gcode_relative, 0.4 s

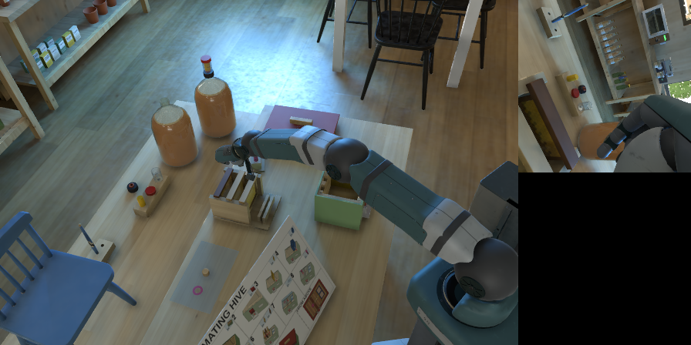R 147 -793 983, -37 -29 -88, 63 -78 0, 16, tips 15 25 124, 15 68 125, 6 43 74. Base. Camera 614 147 2065, -35 -58 -74, -81 58 -8

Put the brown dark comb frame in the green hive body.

G91 G1 X0.8 Y-0.1 Z-0.1 A0.0 B0.0 C0.0 S16.0
M100 (base) 68.7 -1.9 -3.3
